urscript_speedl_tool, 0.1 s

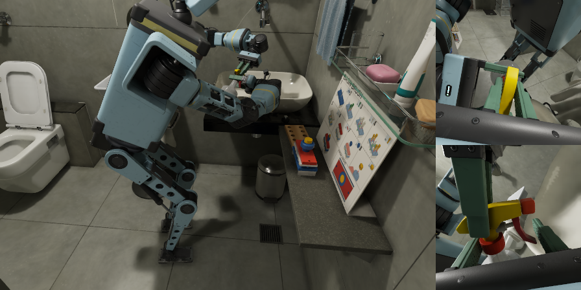R 90 478 1258, -81 7 59, 46 70 55, 80. L 107 434 1256, -55 51 -66, -77 0 64, 21. Base. Camera 603, 0 57 82, 100 -1 0

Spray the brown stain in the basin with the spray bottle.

speedl(in_tool([0.000, 0.000, 0.000, 0.00, 0.00, 0.00]), a=5) # right
rq_move(77) # right
speedl(in_tool([0.000, 0.000, 0.000, 0.00, 0.00, 0.00]), a=5) # left
rq_move(255) # left
set_base([0.000, 0.000, 0.00])
